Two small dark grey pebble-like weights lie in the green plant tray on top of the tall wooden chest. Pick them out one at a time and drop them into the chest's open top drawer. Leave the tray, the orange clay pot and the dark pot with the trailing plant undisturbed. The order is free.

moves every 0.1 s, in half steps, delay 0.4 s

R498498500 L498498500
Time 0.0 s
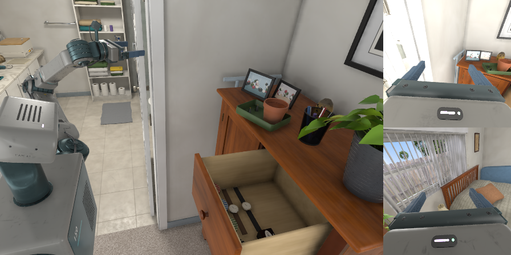C533 R532567228586507449449512415110e428594193 L444558489571507570570509429110e337604482

hold
L500498502
L503498506
L505498511498502500500
L508498517498504498500
L511498523498504498500
L516498530498506498500
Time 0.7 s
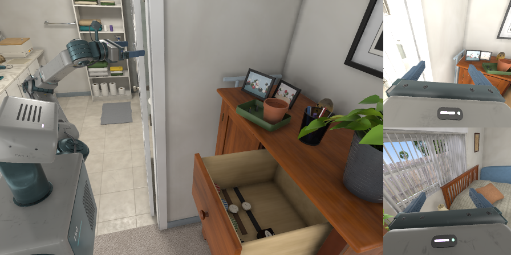C533 R531567228586507449449512415110e428594193 L444558489571507570570509429110e337604482

L520498534496506498500
L527500537496506500500
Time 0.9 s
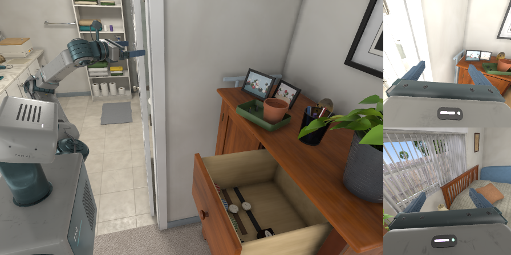C533 R531567228586507449449512415110e428594193 L445558490571507570569508428110e339606484

L531502541496506500500
L535506542494508501500
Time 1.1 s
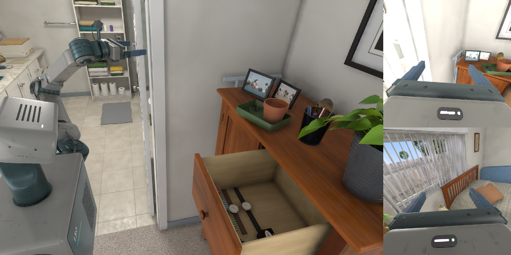C533 R531567228586507449449512415110e428594193 L446558492572507569568508428110e341608486

L543510543492510501500
L552516546492510503500
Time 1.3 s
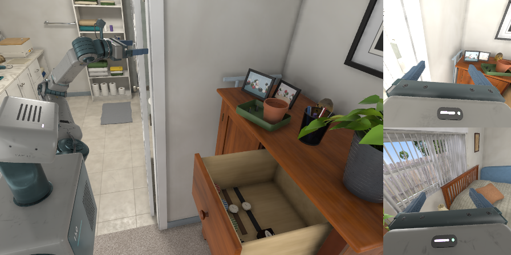C533 R532567228586507449449512415110e428594193 L449558496574508567567506426110e348612491

L560522545492512503500e618566546
L565526543491514505500e638576546
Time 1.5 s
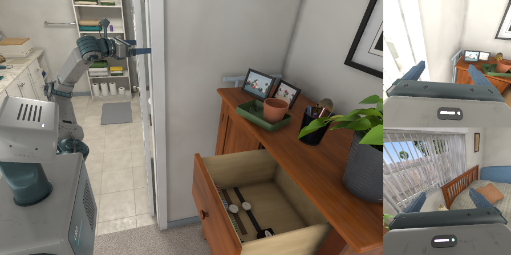C533 R531567228586507449449512415110e428594193 L452558499575509565565506424110e354616495

L575530539491514505500e650576539
L587534534491514507500e640562524
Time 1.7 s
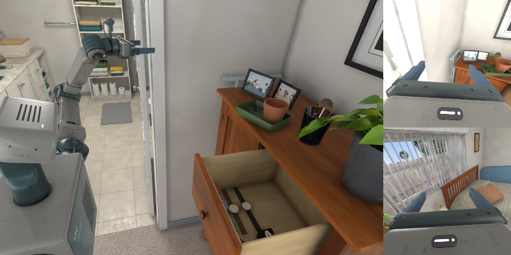C533 R531567228586507449449512415110e428594193 L455559502577511563563504422110e358619498

L594540525491516509500e643560513
L600542514491518511500
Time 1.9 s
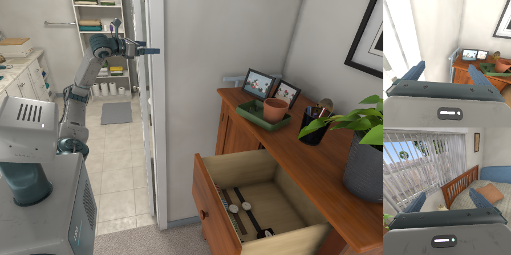C533 R531567228586507449449512415110e428594193 L461562507580514559559503419110e373627503

L605546506491520511500
L610546497491522513500
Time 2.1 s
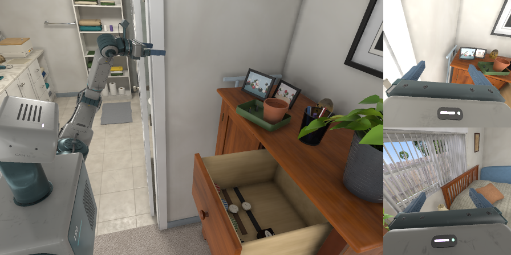C533 R532567228586507449449512415110e428594193 L467564510581517556556502417110e379630505

L613550487492524515500
L616550474492524515500
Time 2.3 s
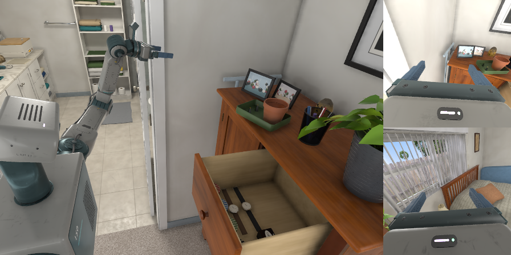C533 R532567228586507449449512415110e428594193 L478569513584522550551501414110e397638507

L616548462494524515500
L615546452496526515500
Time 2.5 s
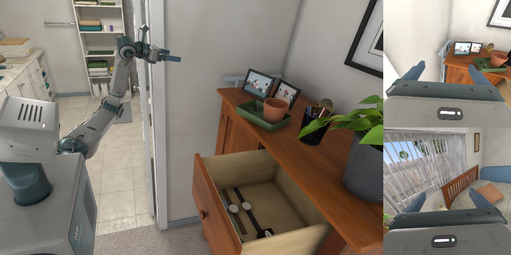C533 R532567228586507449449512415110e428594193 L487573513586526544545500411110e410642506

L610544445496526517500
L603542437498526516500
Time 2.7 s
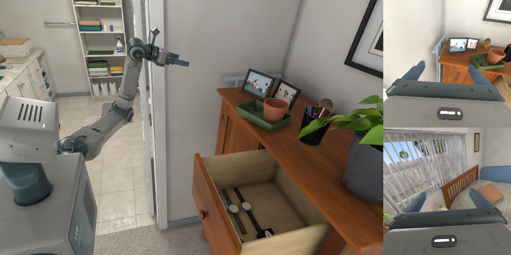C533 R532567228586507449449512415110e428594193 L495577512587530538540500408110e416644504

L595538432498526514500
L588534429500526514500
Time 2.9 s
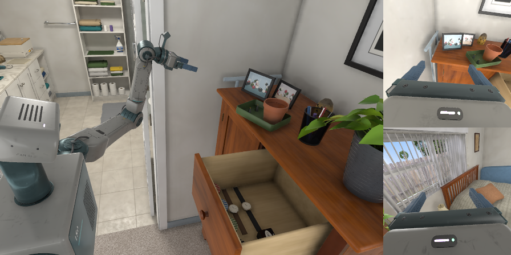C533 R532567228586507449449512415110e428594193 L505581509589535531533500406110e428647501

L578530430499524512500
L571526433499522512500
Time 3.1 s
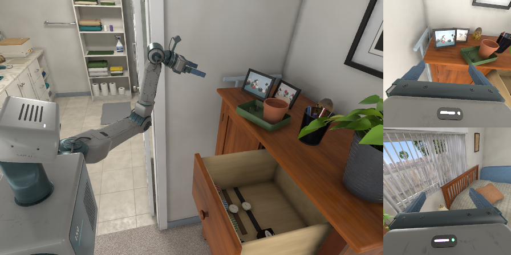C533 R532567228586507449449512415110e428594193 L515585505589540523525500403110e439650496

L561522436501520510500
L550518444501518508500
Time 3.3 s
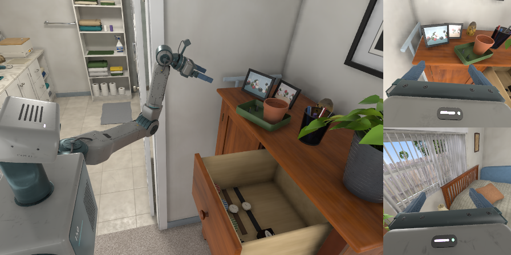C533 R532567228586507449449512415110e428594193 L526590497588545514516501401110e453652488

L540514449501514506500
L530510460501512506500
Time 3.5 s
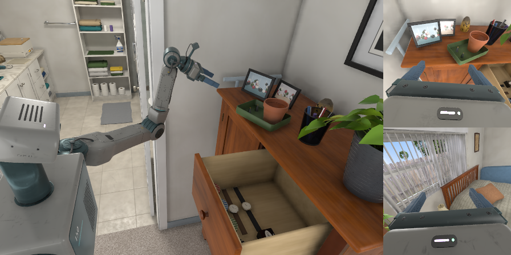C533 R532567228586507449449512415110e428594193 L533592491587548508509501400110e460652483

L521506471500508504500
L510504483
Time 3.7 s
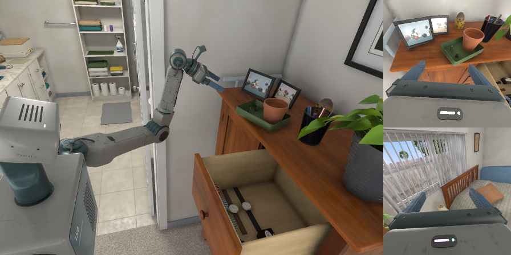C533 R532567228586507449449512415110e428594193 L538594486586550503503502400110e465653479

hold
hold
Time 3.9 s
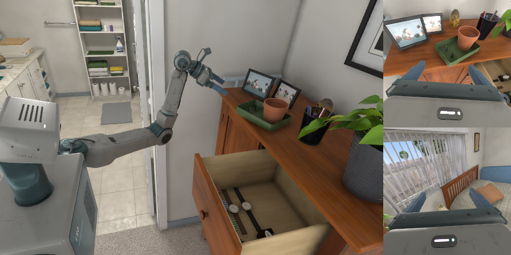C533 R532567228586507449449512415110e428594193 L540595483586552501500502400110e467653477

hold
hold
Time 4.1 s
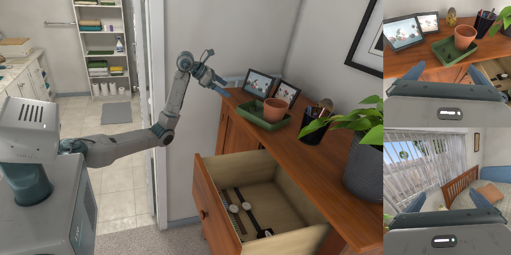C533 R532567228586507449449512415110e428595193 L543596480585553499497502400110e470653474

hold
L496496500
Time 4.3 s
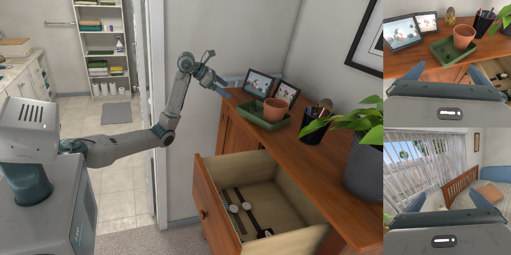C533 R532567228586507449449512415110e428595193 L543596480585553499497502400110e470653474

L494494501
hold
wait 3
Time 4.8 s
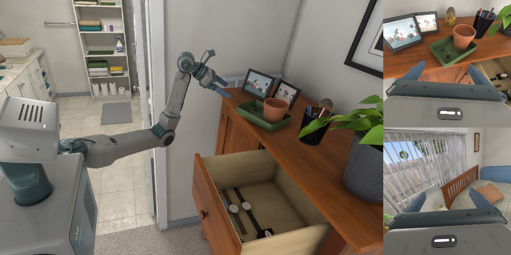C533 R532567228586507449449512415110e428595193 L543596480585553499497502400110e470653474

L520502500499500506460
L546506499497498510460
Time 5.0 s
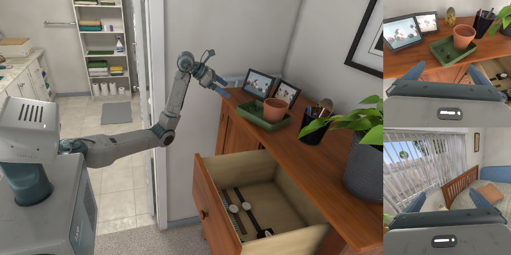C533 R532567228586507449449512415110e428594193 L542596480585553499497502400110e470653474

L574510495496496519460
L588514494497494523500
L590514491497492527460
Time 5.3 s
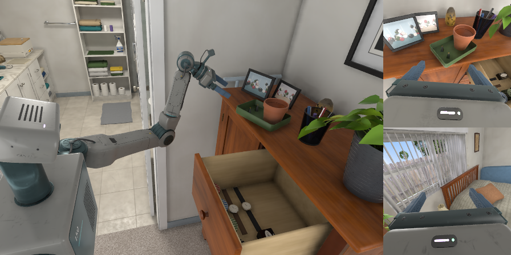C533 R532567228586507449449512415110e428594193 L542596480585553499497502400110e470653474

L579516491497490527460
L561512491497492525470
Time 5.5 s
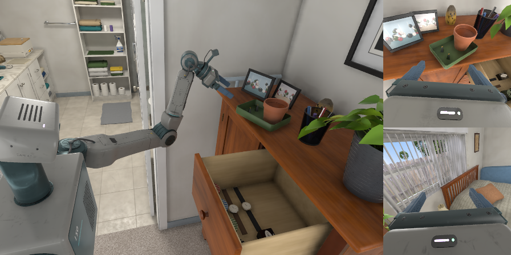C533 R531567228586507449449512415110e428594193 L549597480582557498498500400100e475650469

L544510495496492519500
L524504499
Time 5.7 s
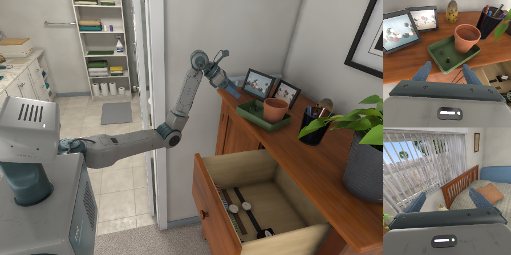C533 R532567228586507449449512415110e428594193 L555598479579562499499499400068e478648466

L508502501500496504500
hold
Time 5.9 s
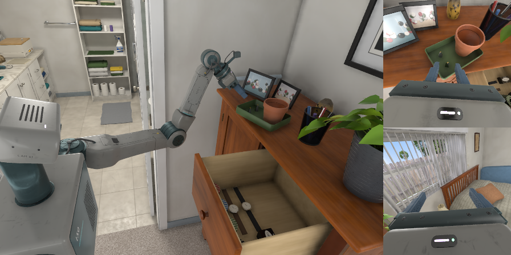C533 R532567227586507449449512415110e428595193 L564600478572570501503498400030e485641458

L496498502500500500500
hold
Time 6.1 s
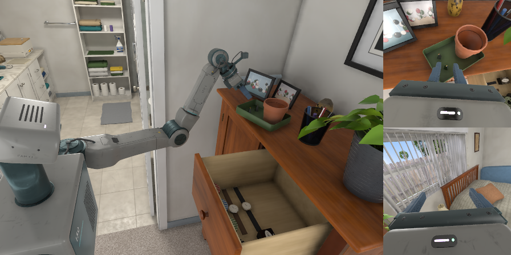C533 R532567227586507449449512415110e428595193 L567601477569573501504497400030e487637456

hold
L504520502500500502500
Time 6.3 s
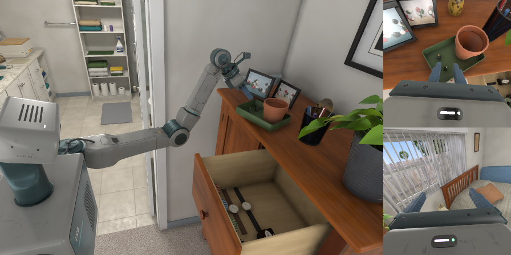C533 R532567228586507449449512415110e428595193 L567601478568573502505498400030e487637455

L508544501500498504500
L512562501499498508500
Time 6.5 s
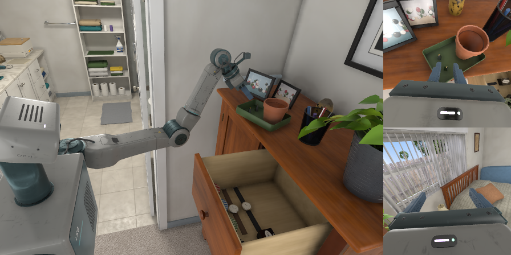C533 R532567228586507449449512415110e428595193 L567601478568573502505498400030e487637455

L512562503499498508500
L510554503499498506500
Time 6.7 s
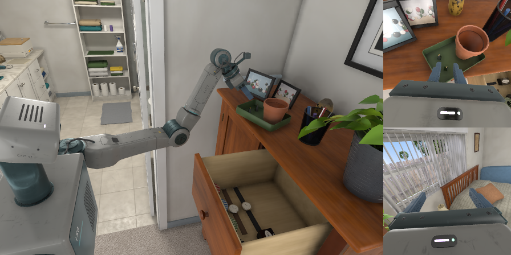C533 R532567228586507449449512415110e428595193 L567601478568573501505497400030e487637455

L508548501
L504536500
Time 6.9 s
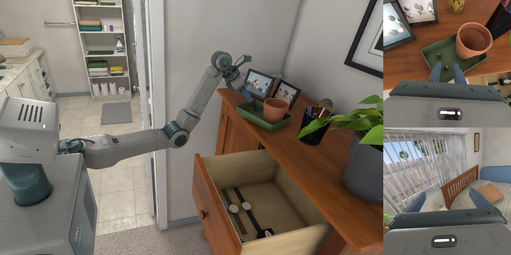C533 R532567227586507449449512415110e428595193 L569607478567575502506498400030e487641455

L502530500
L500520500
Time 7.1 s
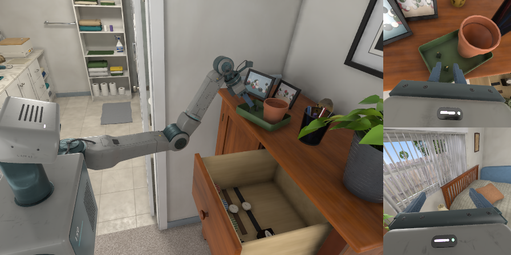C533 R532567228586507449449512415110e428595193 L570611478565576502506497400030e487642454

L500514502
hold
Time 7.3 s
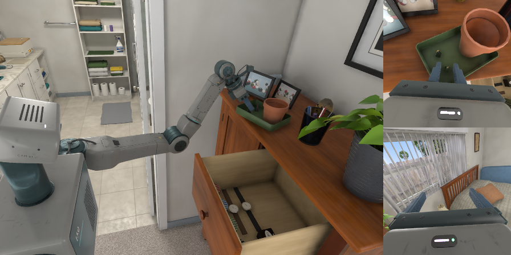C533 R532567228586507449449512415110e428595193 L571615478564576502507497400030e487645454

L498502502
hold
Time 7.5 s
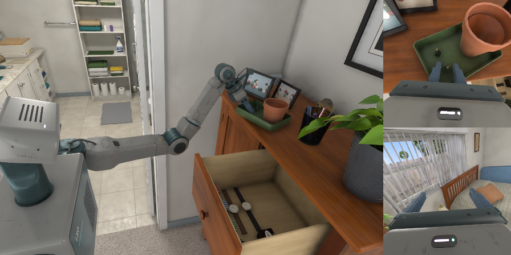C533 R532567228586507449449512415110e428595193 L571618478564576502507497400030e486647454

L496498500500500500470
hold
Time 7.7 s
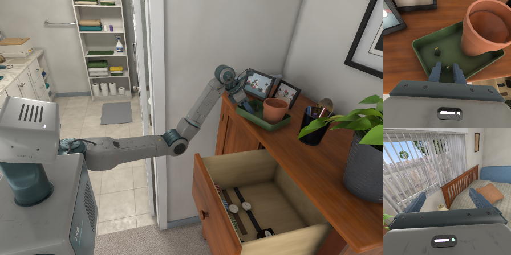C533 R532567228586507449449512415110e428595193 L571619478564576502507497400030e486649454

hold
hold
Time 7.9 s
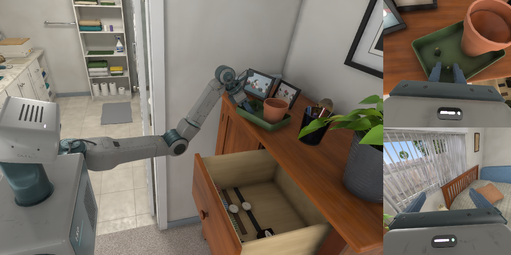C533 R532567228586507449449512415110e428595193 L572620478564576502507497400030e486649454

hold
hold
L496492502
